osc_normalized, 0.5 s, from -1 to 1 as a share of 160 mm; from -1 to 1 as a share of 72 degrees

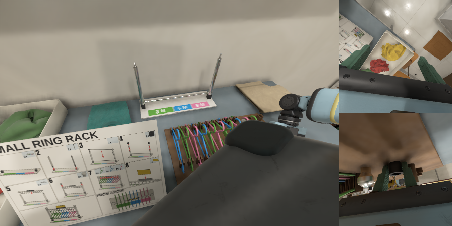R 112 -573 24, -39 55 -74, -82 -58 0, 30. L 314 443 461, 0 0 -100, 0 100 0, 110. Base. Head -37 47. Camera 189 -48 537, 54 -41 -73, -61 -80 0

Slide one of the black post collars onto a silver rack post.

[0.005, 0.005, 0.107, 0.000, 0.000, 0.000, 1.00, 0.000, 0.000, 0.000, 0.000, 0.000, 0.000, -1.00, 0.000, 0.000, 0.000, 0.000, 0.000]
